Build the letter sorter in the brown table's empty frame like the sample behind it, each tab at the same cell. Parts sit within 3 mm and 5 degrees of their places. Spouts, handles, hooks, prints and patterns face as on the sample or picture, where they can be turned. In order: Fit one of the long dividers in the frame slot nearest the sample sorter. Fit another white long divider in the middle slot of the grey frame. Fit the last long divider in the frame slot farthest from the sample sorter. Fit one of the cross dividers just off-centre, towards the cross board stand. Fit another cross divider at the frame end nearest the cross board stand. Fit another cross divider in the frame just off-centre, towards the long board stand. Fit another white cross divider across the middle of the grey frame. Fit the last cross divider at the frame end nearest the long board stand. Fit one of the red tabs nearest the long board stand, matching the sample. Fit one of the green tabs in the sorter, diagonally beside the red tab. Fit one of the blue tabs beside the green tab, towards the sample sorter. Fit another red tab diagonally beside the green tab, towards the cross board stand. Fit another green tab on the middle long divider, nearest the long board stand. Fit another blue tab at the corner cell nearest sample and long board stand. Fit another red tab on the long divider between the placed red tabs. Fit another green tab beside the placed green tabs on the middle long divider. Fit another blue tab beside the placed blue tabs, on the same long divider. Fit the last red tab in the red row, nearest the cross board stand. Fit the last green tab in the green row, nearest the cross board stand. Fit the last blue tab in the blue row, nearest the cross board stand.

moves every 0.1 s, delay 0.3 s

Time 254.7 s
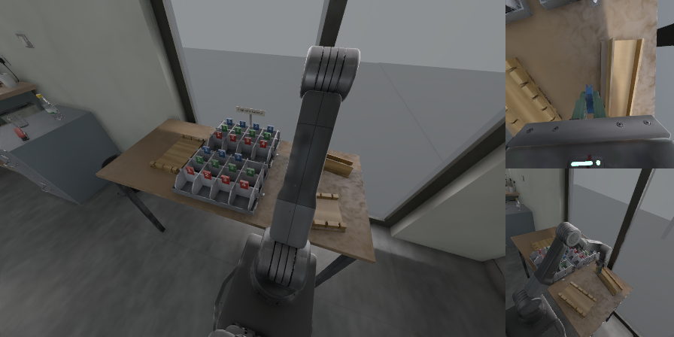C546 R571639416500600500545500590010e533530348 E519546

R448498492500497501500
R448497492500497501500
R448497493500497501500
R448497493500497500500
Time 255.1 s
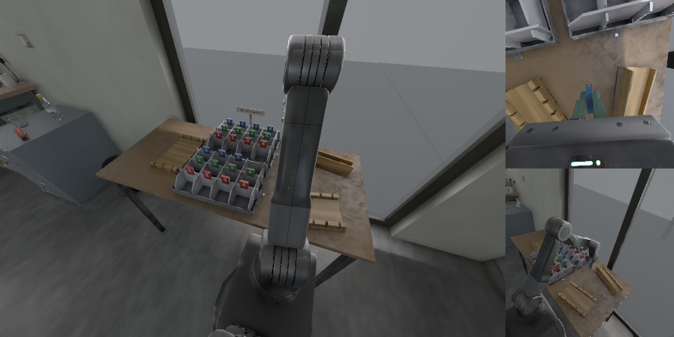C546 R548638413500600500541500591010e522525343 E519546

R448498492500497500500
R448497492500497501500
R449499493500497501500
R456505494500497501500
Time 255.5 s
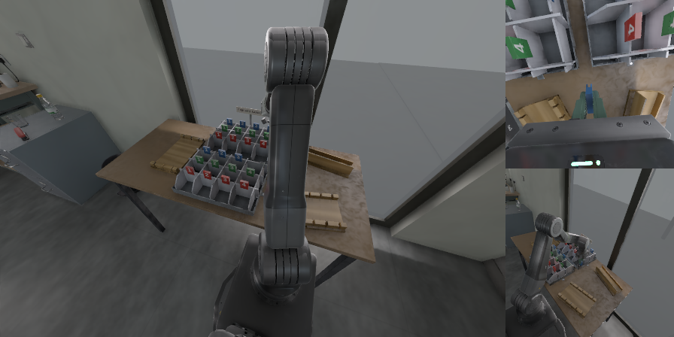C546 R525637410500600500536500593010e512521338 E519546

R465511495500497501500
R481513496
R494511498
R500506499
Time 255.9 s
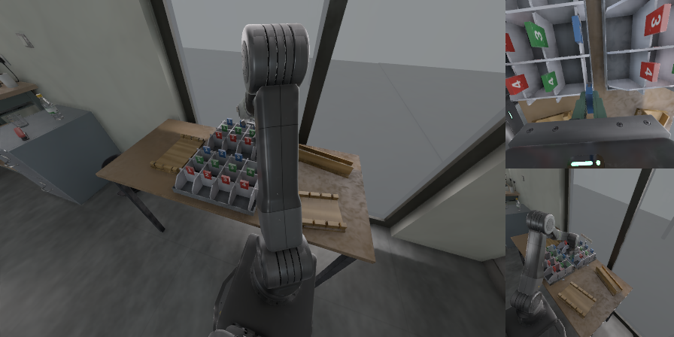C546 R504638408500600500532500595010e503521336 E519546

hold
R501499499
hold
hold
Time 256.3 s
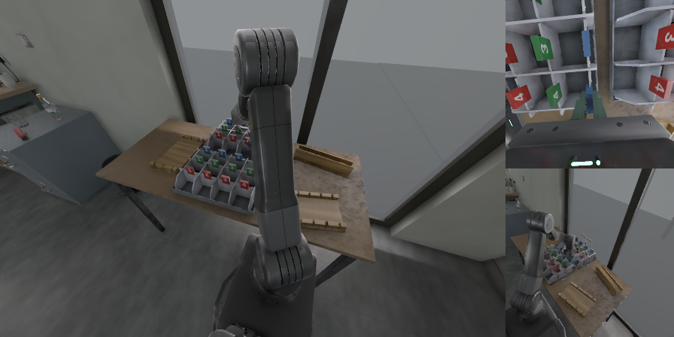C546 R498643407499600500531500595010e500522338 E519546

hold
R501499499
R502499499
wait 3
R500504500500501499500
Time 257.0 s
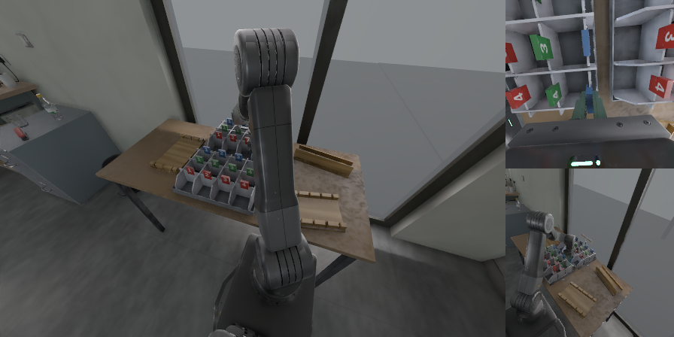C546 R499643407499600500531500595010e501522338 E519546

R500508500
R500509500
R501508500
R501508499
R500508498
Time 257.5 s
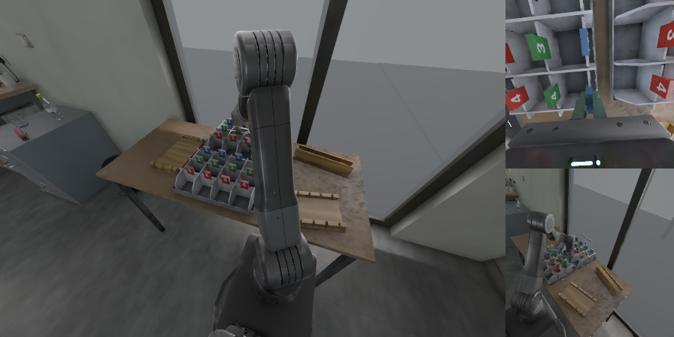C546 R499645407500600500531500595010e500523339 E519546

R500509499
R500510499
hold
hold
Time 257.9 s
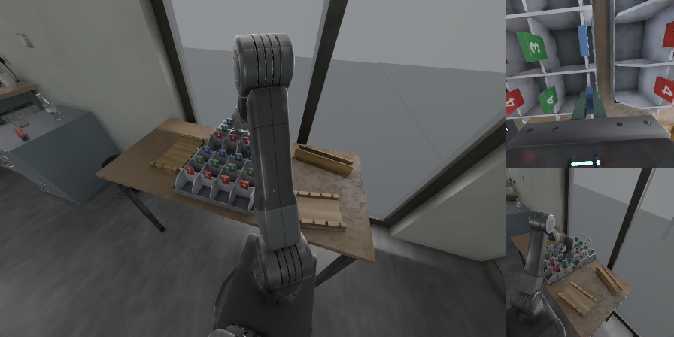C546 R499648407500600500532500595010e499524341 E519546

R501504499
hold
hold
R500500500
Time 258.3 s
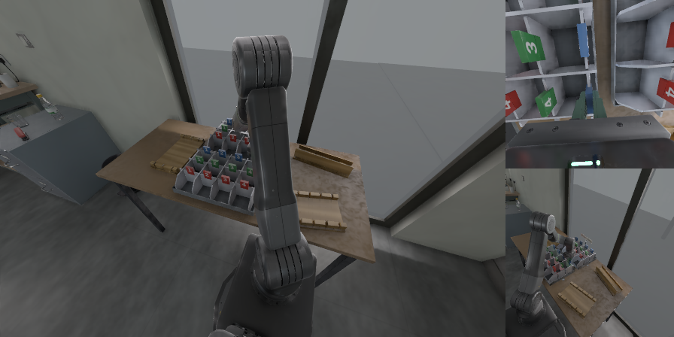C546 R499650408500600500531500595010e499525343 E519546

hold
hold
hold
R500499499
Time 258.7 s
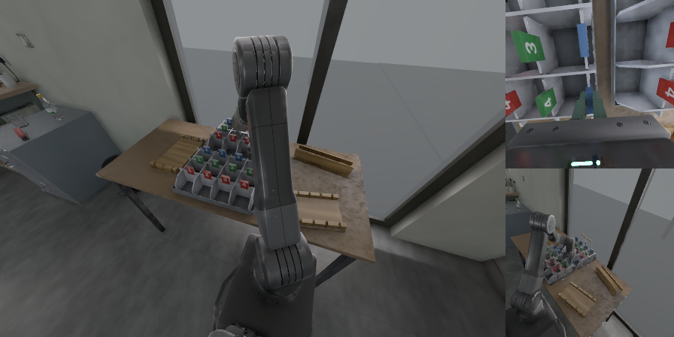C546 R499650408500600500532500595010e499525343 E519546

hold
hold
hold
R501499499500500500521
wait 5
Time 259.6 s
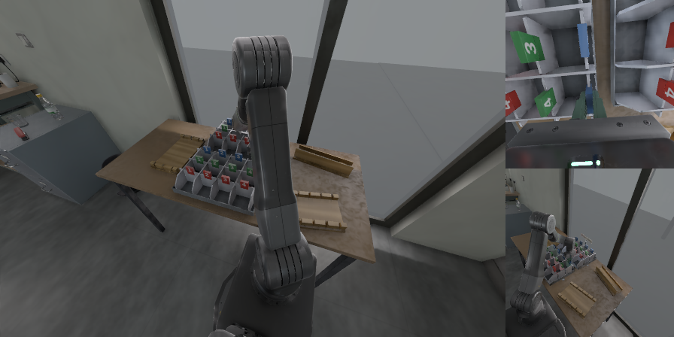C546 R499650408500600500531500595019e499525343 E519546

hold
R500496498
R500490497
R500476498
R501461499501500500500
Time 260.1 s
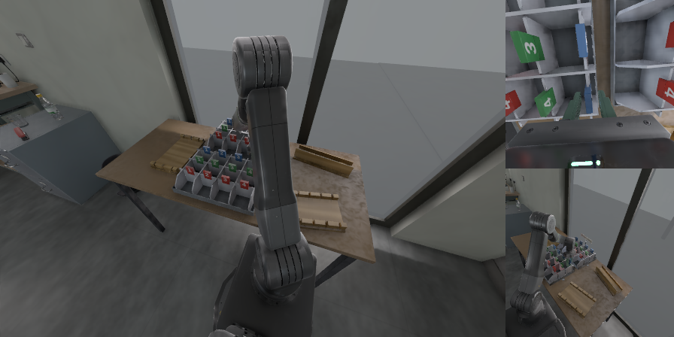C546 R499650408500600500532500595031e499525343 E519546

R501454498
R500453498
R500463499
R501476499
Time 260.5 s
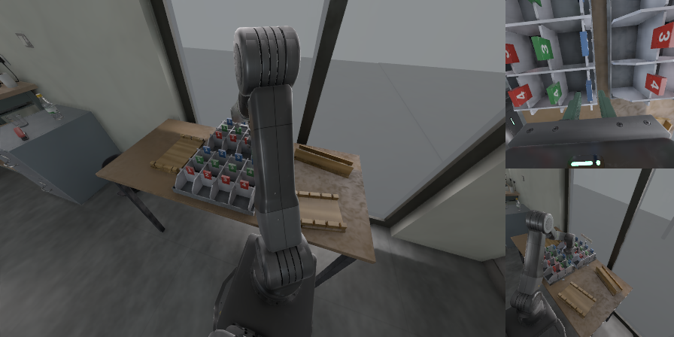C546 R499638407500600501531499595031e501521336 E519546

R501488499
hold
hold
R500500499
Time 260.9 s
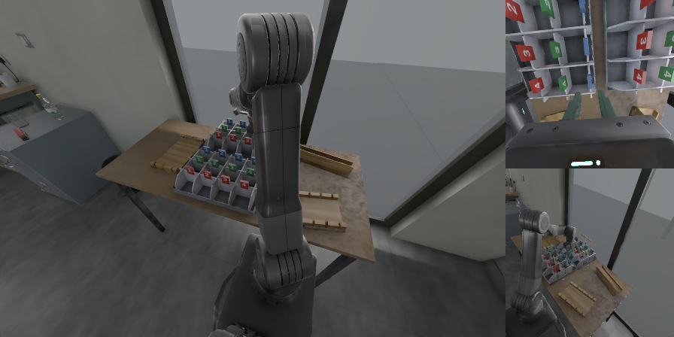C546 R499624407500600501531499595031e503517328 E519546

hold
hold
hold
hold
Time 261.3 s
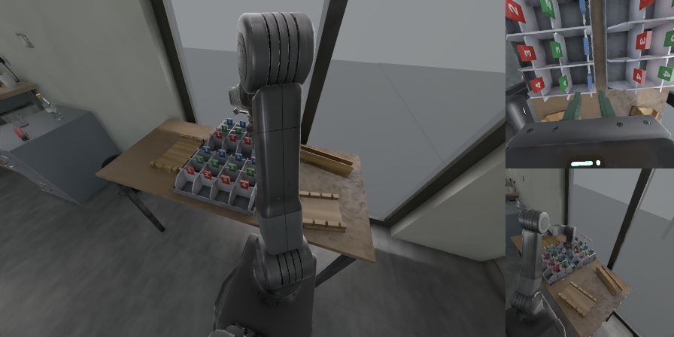C546 R499623407500600500531500595031e503517328 E519546

hold
hold
hold
hold
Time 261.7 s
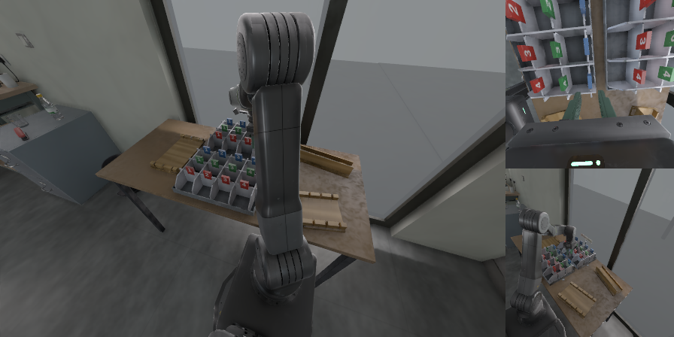C546 R499624407500600500531500595031e503517328 E519546

done
